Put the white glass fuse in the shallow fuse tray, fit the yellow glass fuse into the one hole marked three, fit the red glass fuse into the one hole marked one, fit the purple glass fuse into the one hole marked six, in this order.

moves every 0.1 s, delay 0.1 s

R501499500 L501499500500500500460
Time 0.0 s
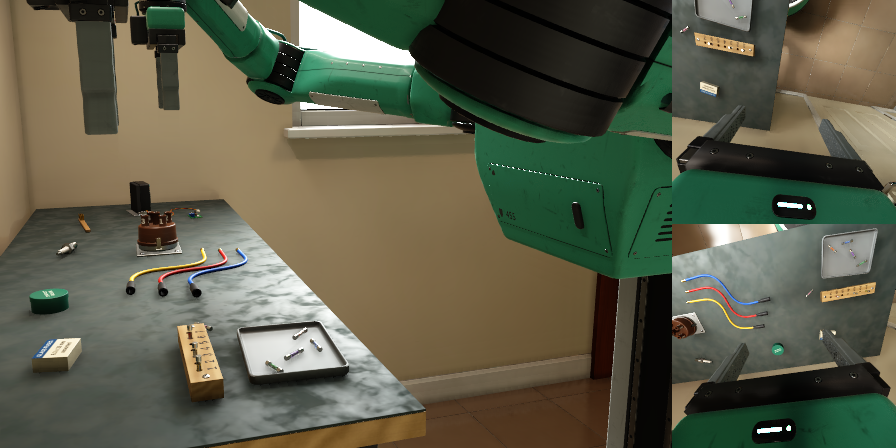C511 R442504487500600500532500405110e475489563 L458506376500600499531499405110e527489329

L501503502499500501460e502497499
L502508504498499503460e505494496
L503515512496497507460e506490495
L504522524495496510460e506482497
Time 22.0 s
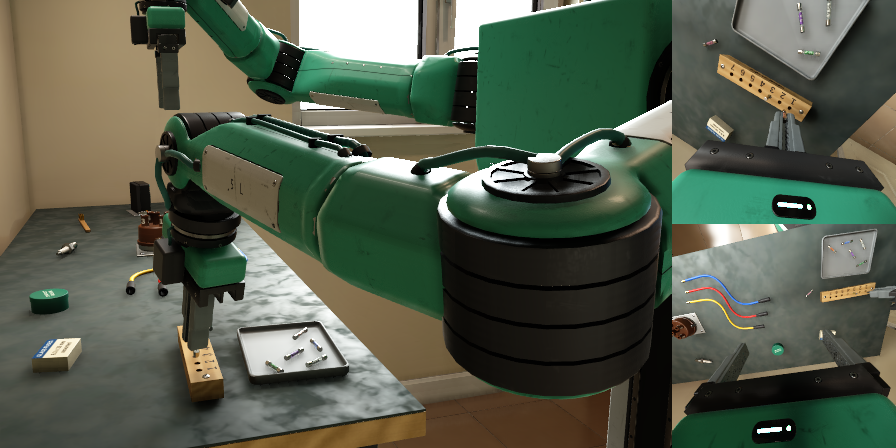C511 R442504487500600500532500405110e475489563 L464566415483595526552531420005e530521328

hold
hold
L501499500
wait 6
L501500501
L502502501
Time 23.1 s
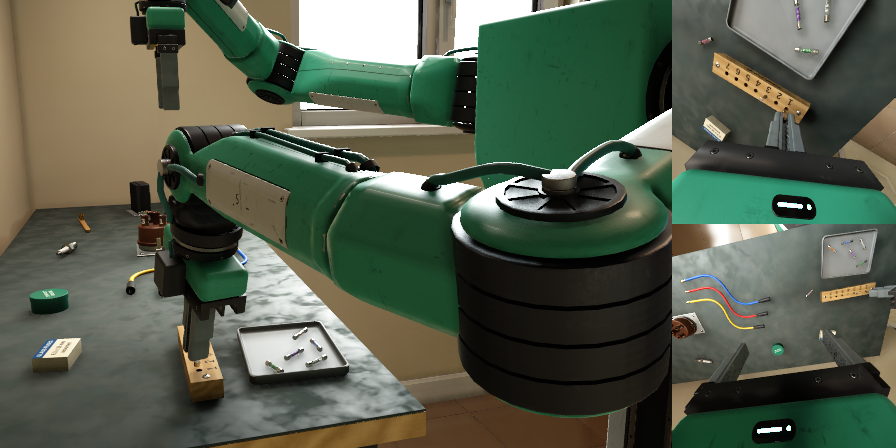C511 R442504487500600500532500405110e475489563 L464567415483595526552531420005e530522328

L502504501
L502504500
L502502499
L502502498
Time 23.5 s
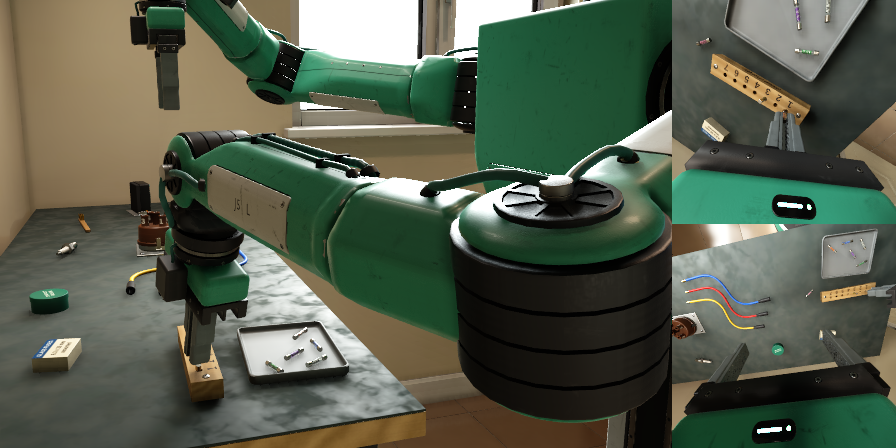C511 R442504487500600500532500405110e475489563 L464568415483595526552531420005e530523328

L503502498
L503502497
L502501498498500499500
L501501500495500496500
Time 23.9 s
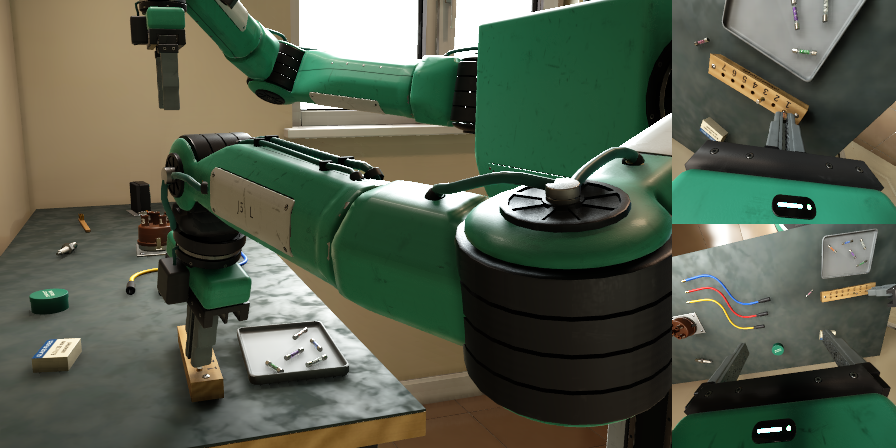C511 R442504487500600500532500405110e475489563 L465569415483595526552531420005e530523328

L501501501492500494500
L500502502490500494500e482488517
L500503502490500494500
L500503502490500493500
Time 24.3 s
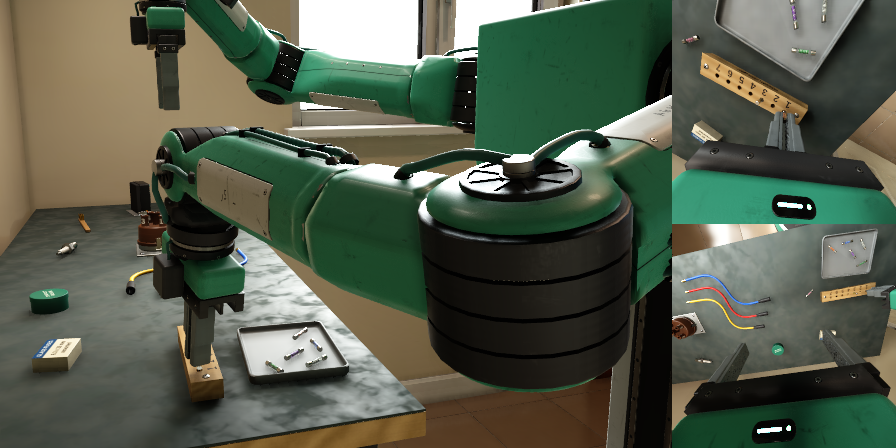C511 R442504487500600500532500405110e475489563 L464569415490599514554517417005e524518334

L500504502491500494500
L500504502491500495500
L501504501495500497500
L501503501498500499500
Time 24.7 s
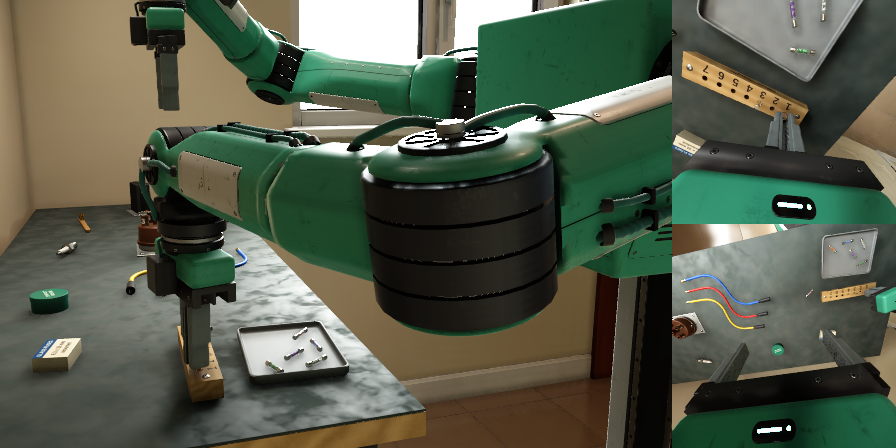C511 R442504487500600500532500405110e475489563 L464571416499600500555501416005e518516341

L501503500
hold
hold
L501500500500500500513
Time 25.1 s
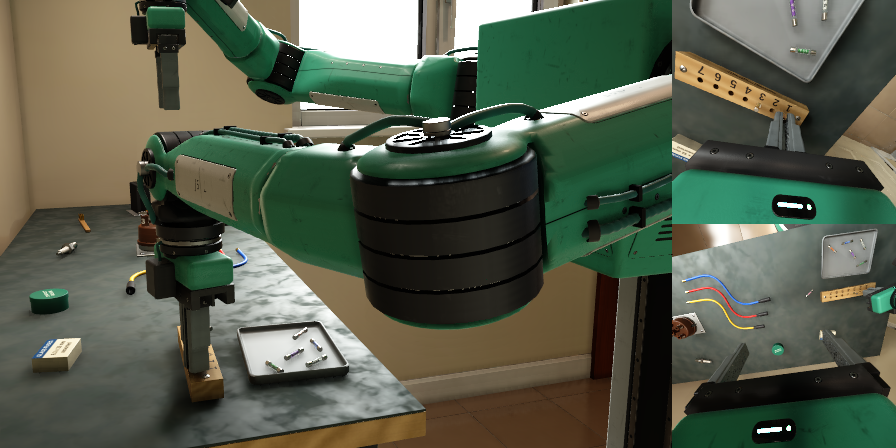C511 R442504487500600500532500405110e475489563 L464572416500600500555500416005e518517341

hold
hold
hold
L501498500
L501496500
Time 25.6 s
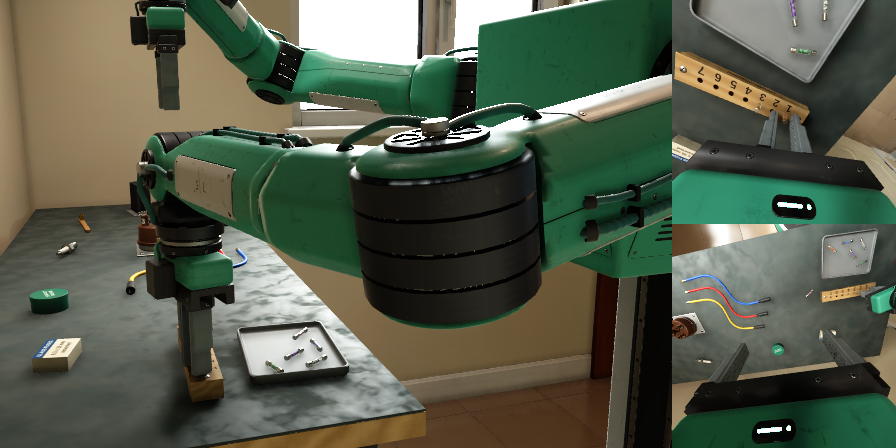C511 R442504487500600500532500405110e475489563 L464572416500600500555500416018e518517341

L501493500
L501489499
L503487500502499499500
L506486503506497496500
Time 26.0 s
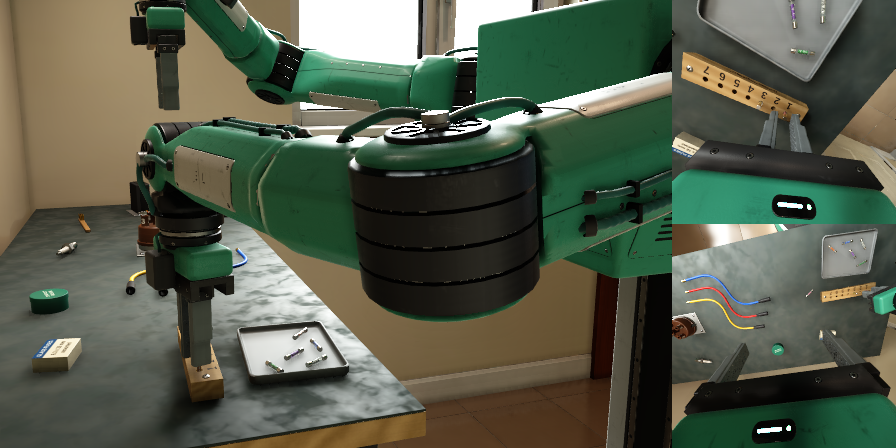C511 R442504487500600500532500405110e475489563 L464568416500600501555500416018e518515341

L510488507510495493500
L514491510512493491500
L517494512513493490500
L519496513513493489500e506512495
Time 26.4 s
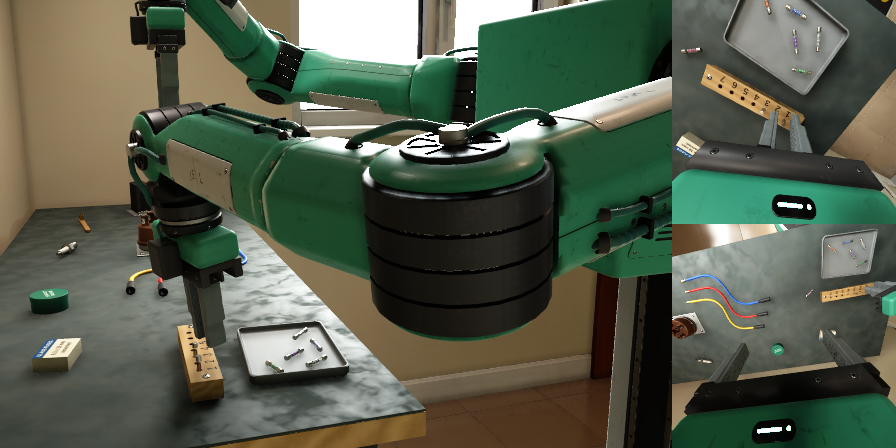C511 R442504487500600500532500405110e475489563 L469564421511598517563506422018e520519339

L520497514513493489500
L520499514513493488500
L519501514512493488500
L519502514512493487500
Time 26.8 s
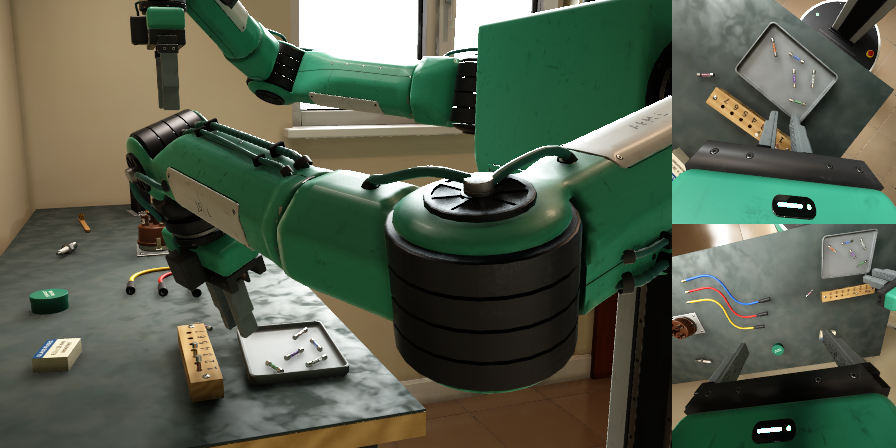C511 R442504487500600500532500405110e475489563 L477564427525590537572509431018e523525337

L520503515512493487500
L520505514512494487500
L519507513511494487500
L516510512511494487500
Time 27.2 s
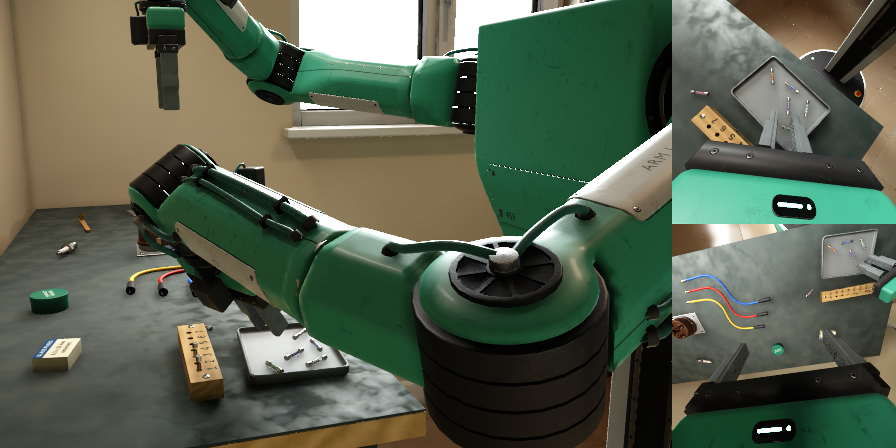C511 R442504487500600500532500405110e475489563 L485566433536576554579505439018e528535336

L513512510510496488500
L509511506507497491500
L505508503504498495500
L503505500
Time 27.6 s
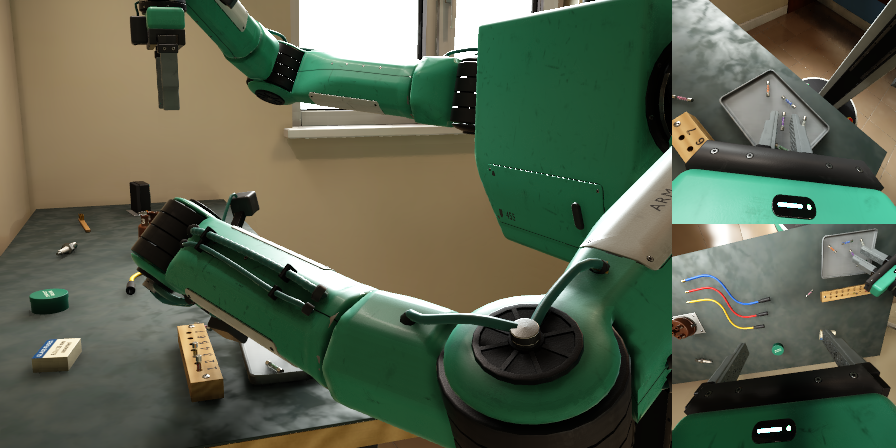C511 R442504487500600500532500405110e475489563 L489571436543564563583500444018e531543337

hold
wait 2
L501500500
L500502499
L500504499500499500500
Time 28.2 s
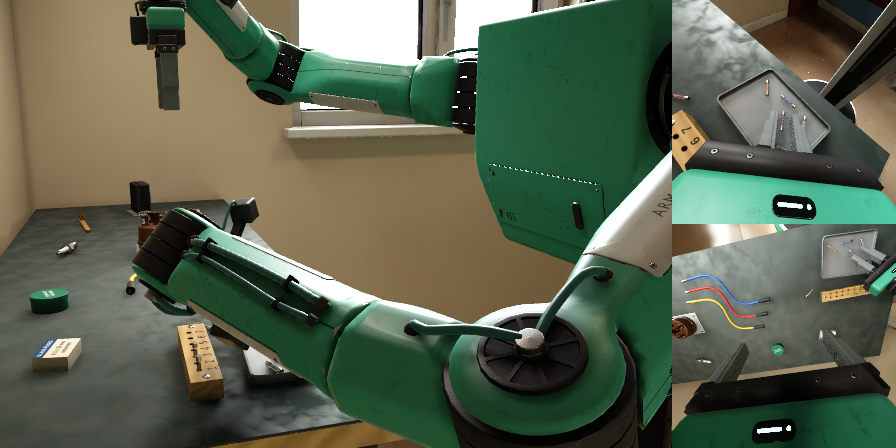C511 R442504487500600500532500405110e475489563 L489572436543564564583500444018e532544337

L501505498
L501504498
L501503499
L501503500
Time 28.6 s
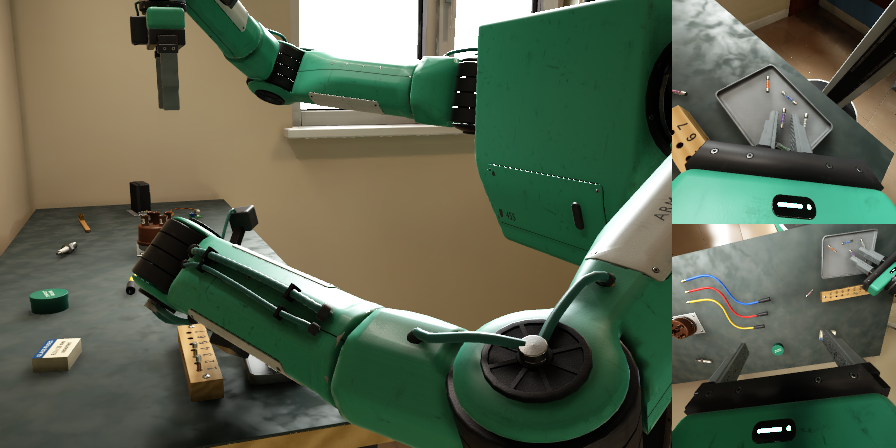C511 R442504487500600500532500405110e475489563 L489574436543564564583500444018e532544337

L501502500
L501502500
hold
L501499499
hold
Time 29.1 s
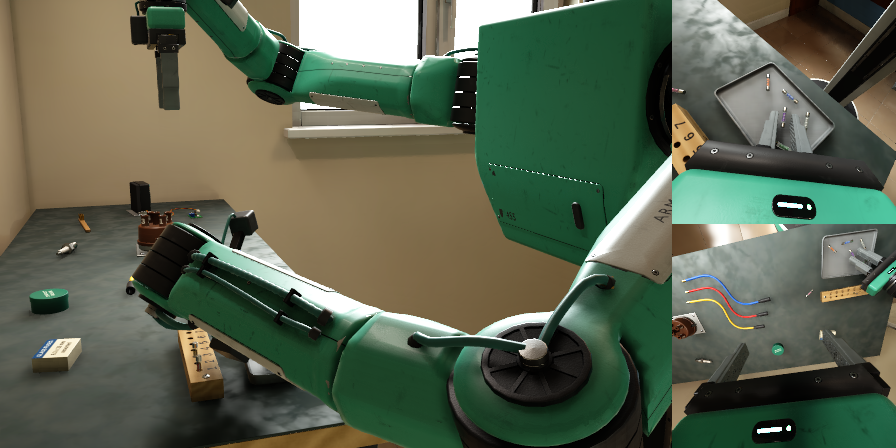C511 R442504487500600500532500405110e475489563 L489575436543564564583500444018e533545337

hold
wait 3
L501499500500500500482
hold
hold
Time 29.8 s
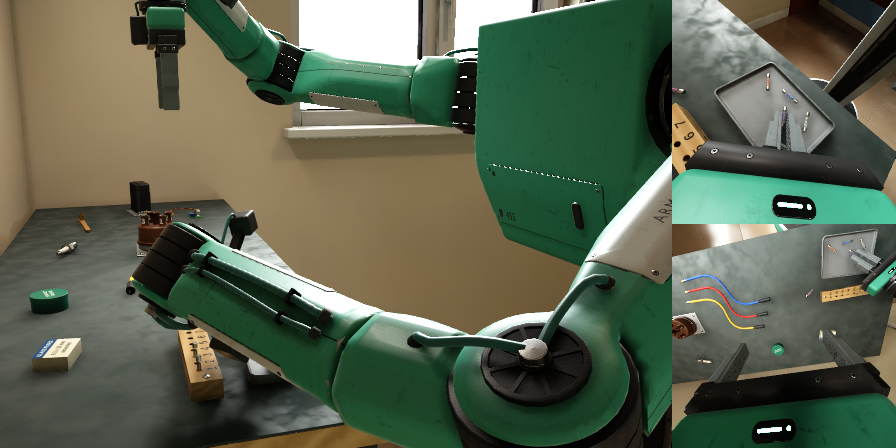C511 R442504487500600500532500405110e475489563 L489575436543564564583500444006e533545337

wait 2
L501498499
L501495500499499501500
L499489500497499505500
L497484500494500510500
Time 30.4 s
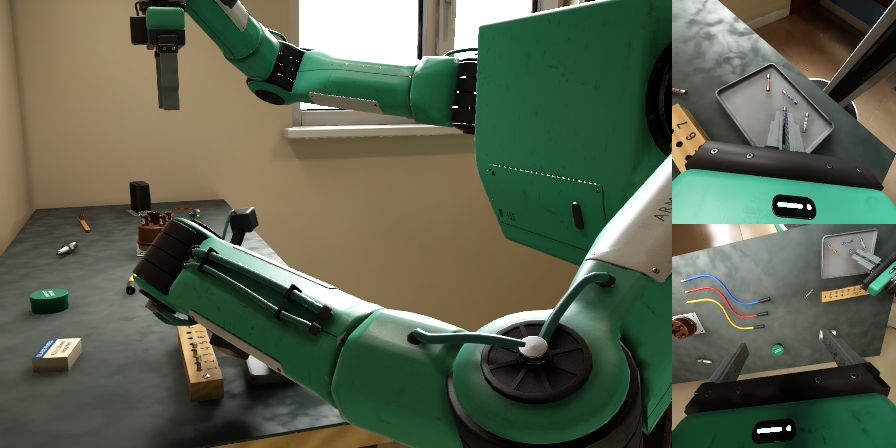C511 R442504487500600500532500405110e475489563 L488573436540566563584501445005e532543337

L493484500492500514500
L490486501491500516500
L488488501490500516500
L488489501490501516500
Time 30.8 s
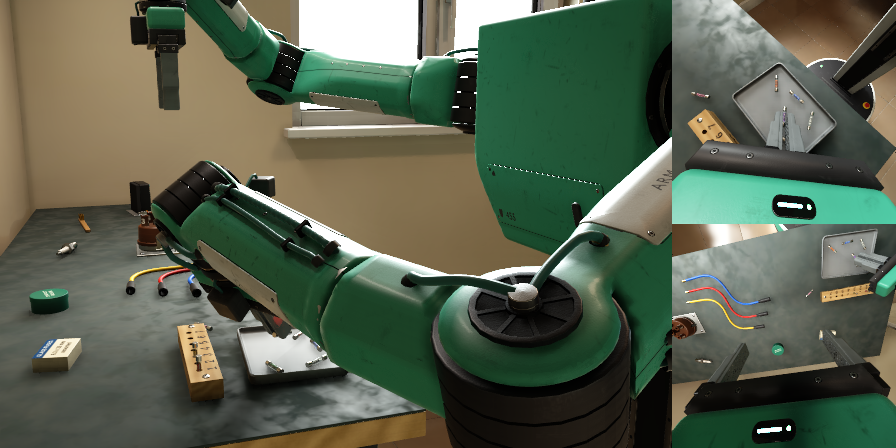C511 R442504487500600500532500405110e475489563 L484567436524581553582512444005e528535336

L487490501490501517500
L487491501489500517500
L487493501489500516500
L487494502489501516500
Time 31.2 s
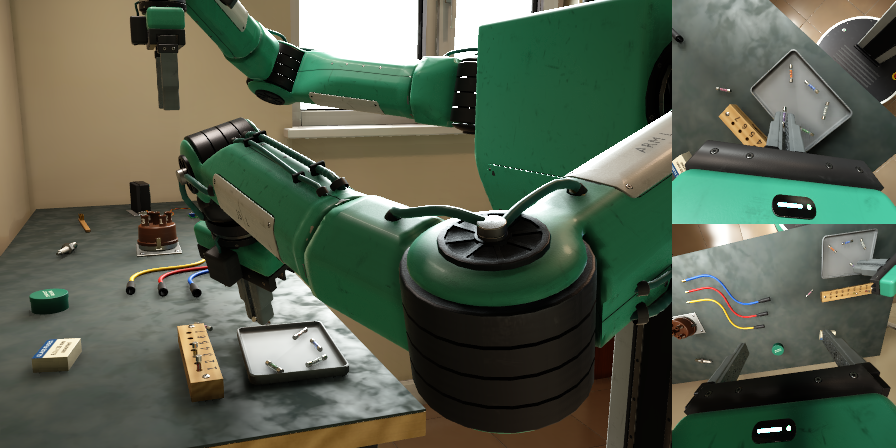C511 R442504487500600500532500405110e475489563 L478564437504592539577522441005e524527337

L487495502489501516500
L487495501489500516500
L487496501489501516500
L487496502489501516500
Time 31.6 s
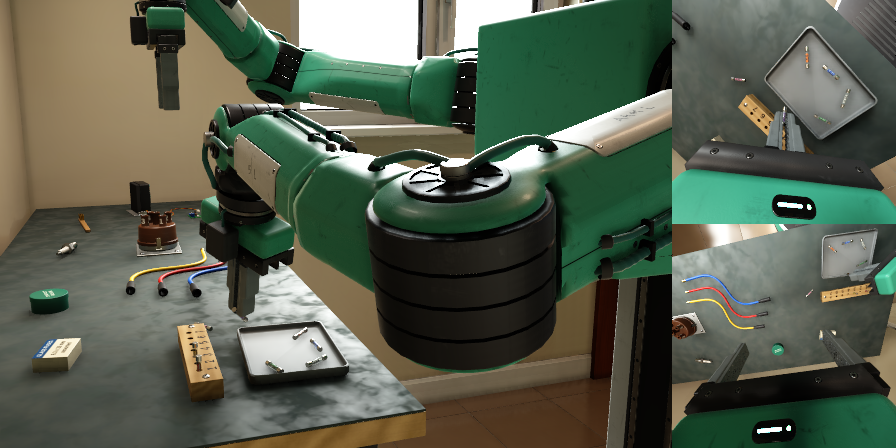C511 R442504487500600500532500405110e475489563 L472562437482595524571529435005e519520341

L488497502488501516500e489484512
L488498502488500516500e489485513
L488499502488500516500e490489513
L488500502488501515500e490491515
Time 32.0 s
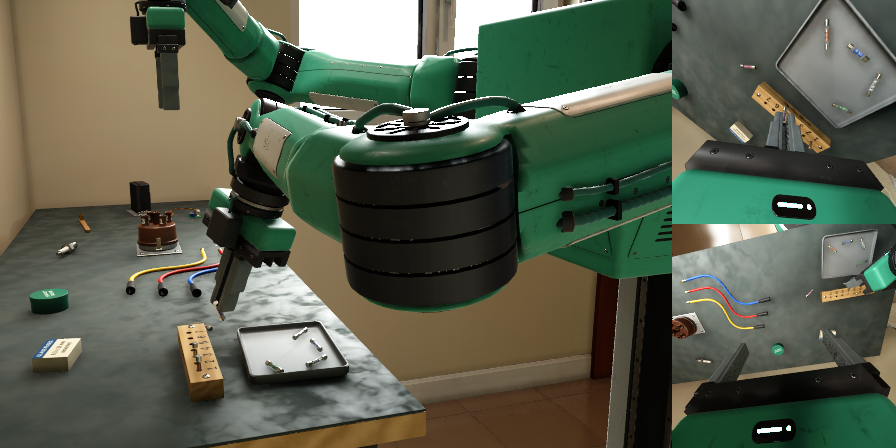C511 R442504487500600500532500405110e475489563 L466562438460592507563533429005e515514346

L488501502488501515500e490491516
L489503502488500515500
L491504502488500515500
L492505501489500514500
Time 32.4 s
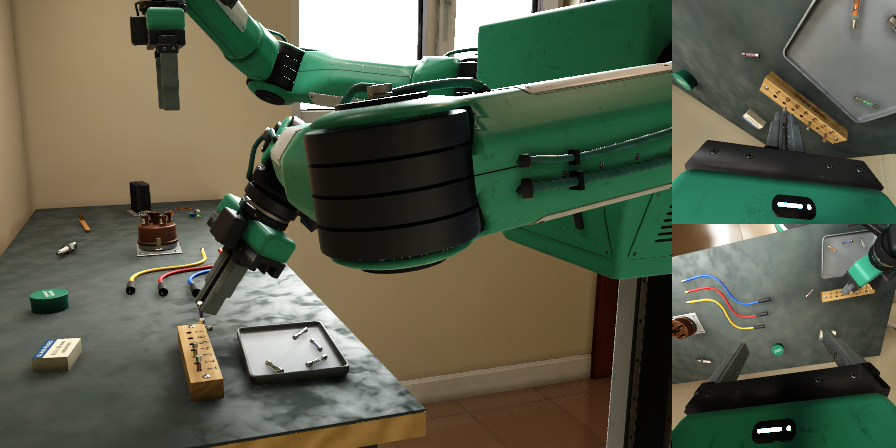C511 R442504487500600500532500405110e475489563 L461563440442581492555532423005e510512354

L495506501491500511500
L499505501494500507500
L501503500
hold
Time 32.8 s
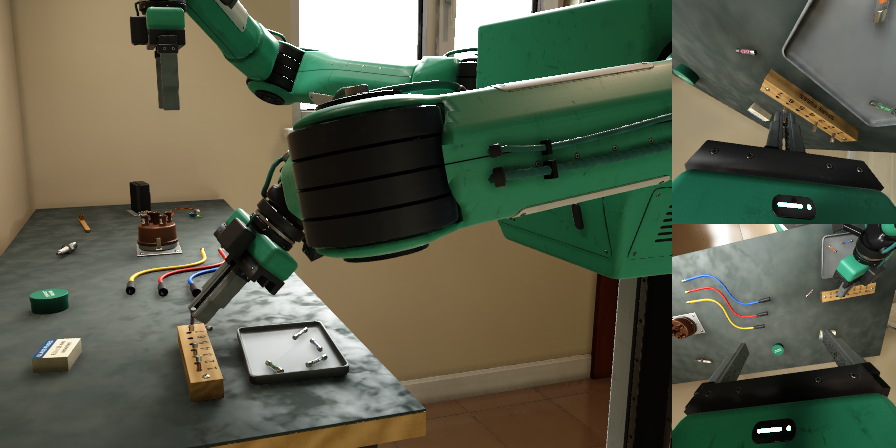C511 R442504487500600500532500405110e475489562 L459566440433573485551531420005e509512358

hold
hold
L500500499
L499502499500501500500
L499504499
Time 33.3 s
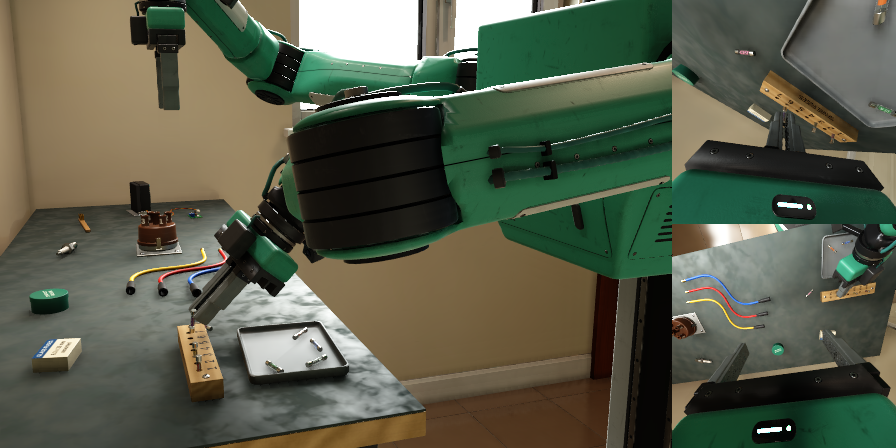C511 R442504487500600500532500405110e475489562 L459566440433573485551531420005e509512358

L500504499
L501503499
L502502498
L503501497
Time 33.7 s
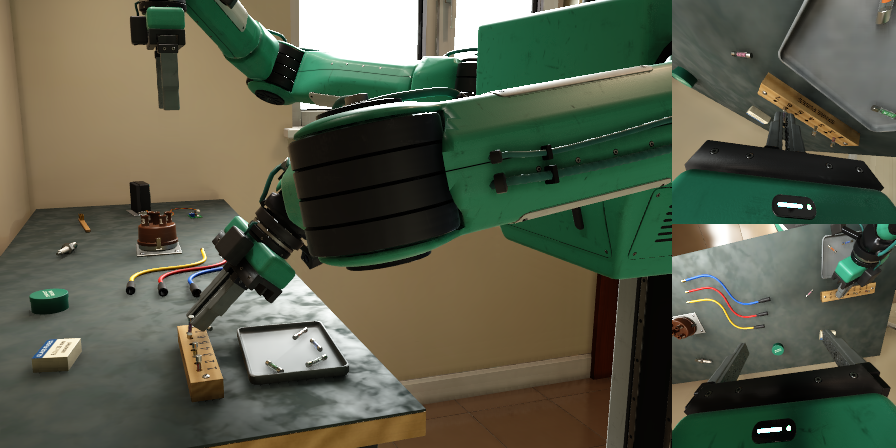C511 R442504487500600500532500405110e475489562 L458568440433573486551531420005e509513357

L503501497e501499497
L502500498499500499500e499496501
L501500499495500497500
L500501501491500494500
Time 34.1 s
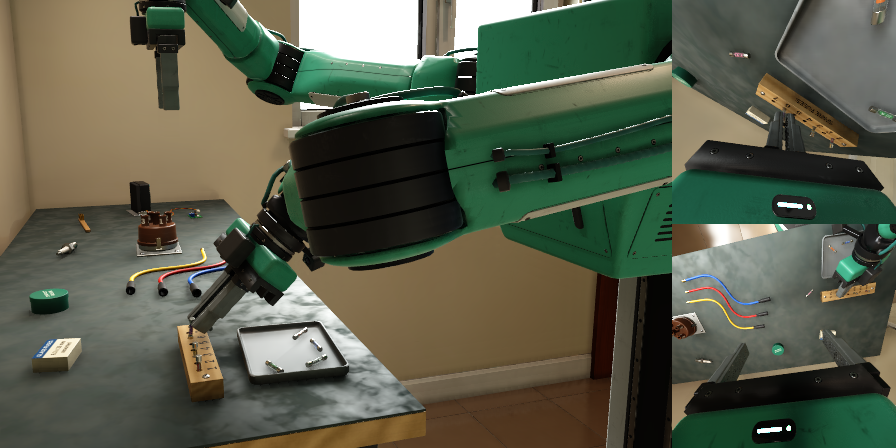C511 R442504487500600500532500405110e475489563 L459568439433573485551530419005e508512358

L500502502489500493500
L500502502489500493500
L500503502490500493500
L500504502491500493500
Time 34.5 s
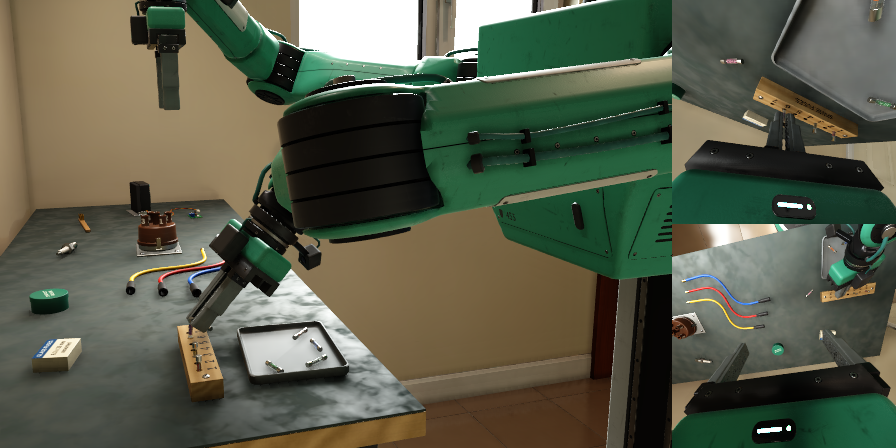C511 R442504487500600500532500405110e475489562 L458569440441576473553512416005e505509366

L500504501492500495500e495496517
L501503500495500497500
L501501500
L501501500
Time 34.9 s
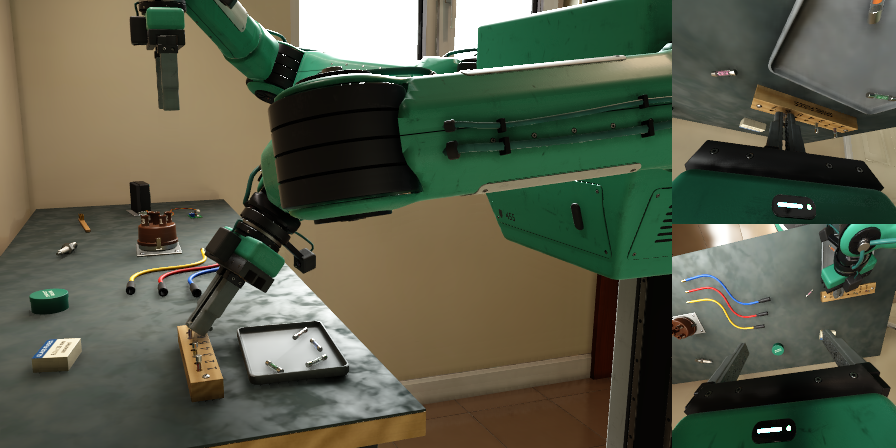C511 R442504487500600500532500405110e475489562 L458571441446577466553500415005e504508371

hold
hold
L501499499500500501513
hold
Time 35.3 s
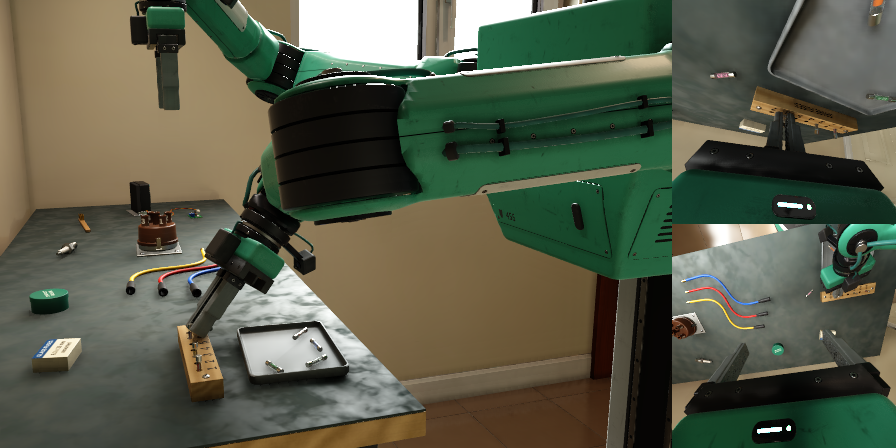C511 R442504487500600500532500405110e475489562 L458571441446577466553500415009e504509371

L501499499
L501498499
L501495500
L501491500
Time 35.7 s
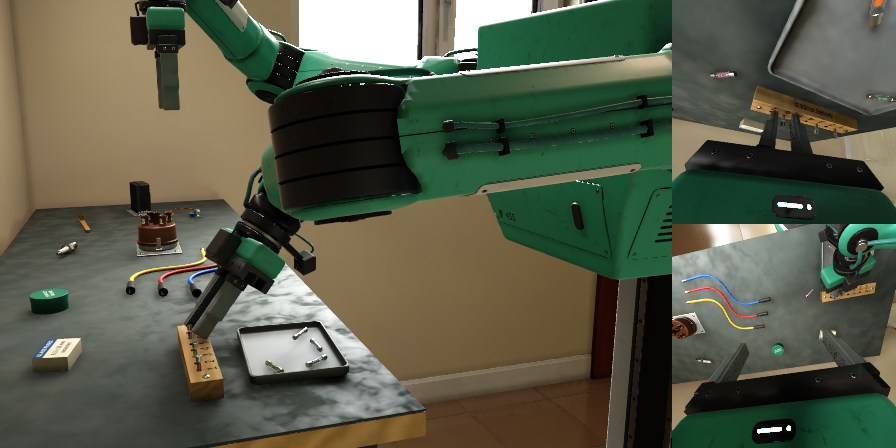C511 R442504487500600500532500405110e475489562 L458570441445576466553500415018e504508371

L501488500
L502483500
L504478501500500500540
L509472504500500500540e499484501
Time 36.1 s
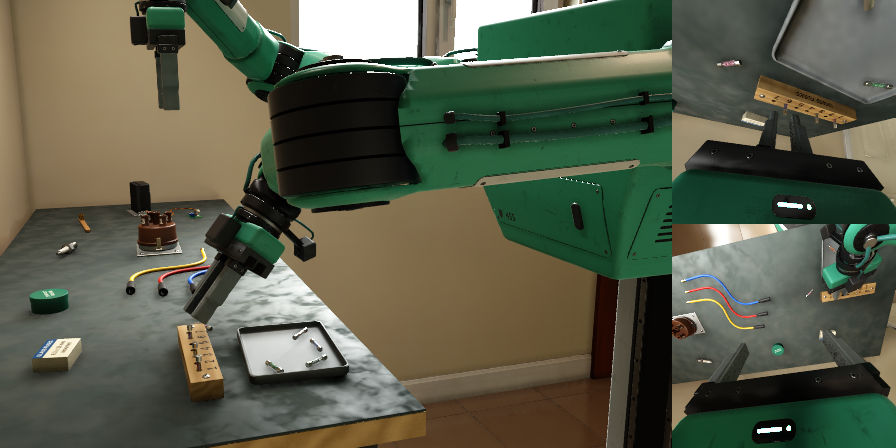C511 R442504487500600500532500405110e475489562 L458564441445576466553500415026e504505370

L515467507500500500534e498481505
L519468511e498474509
L521474512e498467513
L518481511e499468513
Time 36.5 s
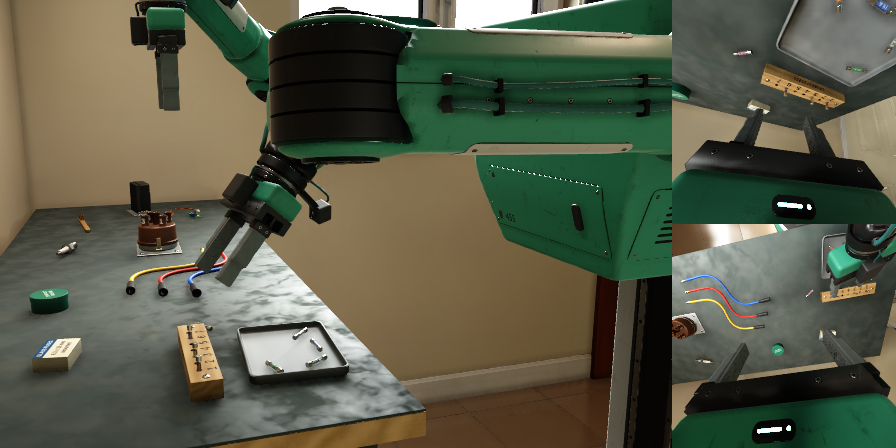C511 R442504487500600500532500405110e475488563 L465551445445576466553500415060e503494373

L513488507e500477510
L508495503e501487504
hold
hold
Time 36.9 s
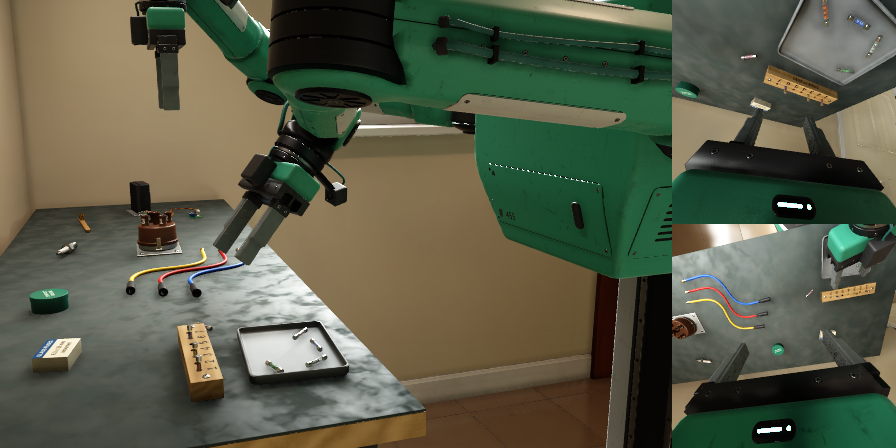C511 R442504487500600500532500405110e475489562 L469548447445576466553500415060e503487376

hold
hold
hold
hold
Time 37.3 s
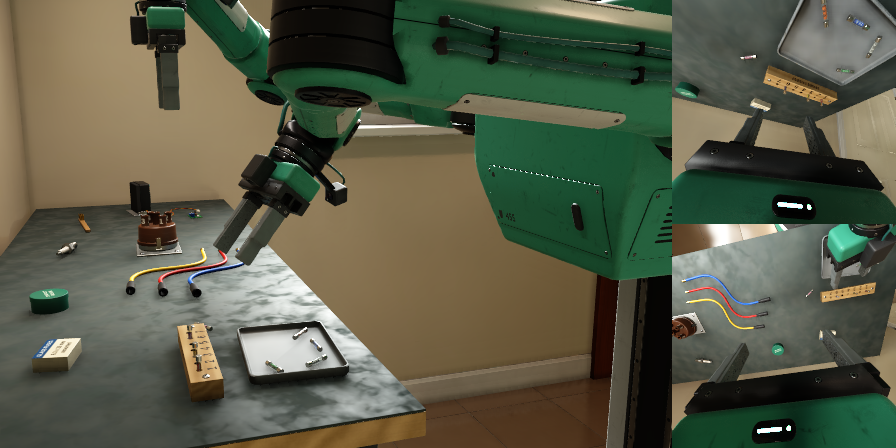C511 R442504487500600500532500405110e475489562 L469548447445576466553500415060e503487376

hold
hold
hold
hold
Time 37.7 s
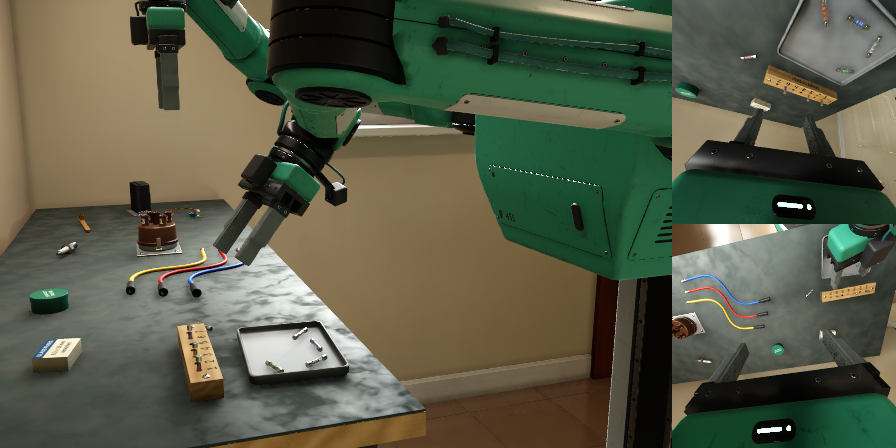C511 R442504487500600500532500405110e475489562 L469548447445577466553500415060e503487376

done
